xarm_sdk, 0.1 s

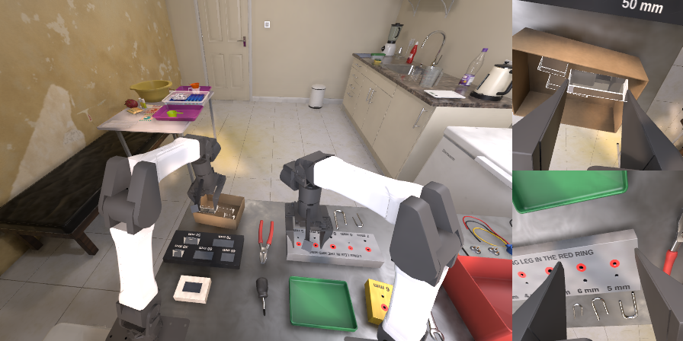R 273 -109 120, -6 -7 -100, -1 100 -7, 75. L 406 230 99, 11 -1 -99, 7 100 -1, 59. Camera -74 8 658, 78 7 -62, 9 -100 0
right.set_servo_cartesian([272.6, -109.1, 120.4, -175.8, -3.5, -179.9])
right.set_gripper_position(850)
left.set_servo_cartesian([406.1, 229.7, 98.7, -179.6, 6.4, 176.0])
left.set_gripper_position(669)

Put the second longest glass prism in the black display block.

right.set_servo_cartesian([272.6, -108.9, 120.4, -175.7, -3.5, -179.9])
left.set_servo_cartesian([367.3, 224.5, 99.8, -179.7, 6.3, 177.2])
left.set_gripper_position(640)
